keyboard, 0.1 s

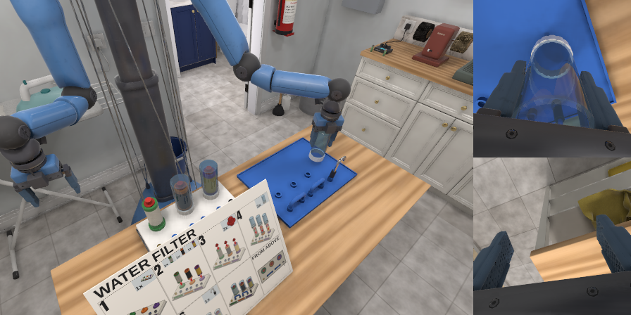R -503 579 436, 0 100 0, 88 0 47, 94. L 335 621 728, 0 100 0, 100 0 3, 57. Base. Camera 727, 1 70 72, 100 -2 0

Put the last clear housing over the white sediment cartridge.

L> a11 r6 s12 q4 x5
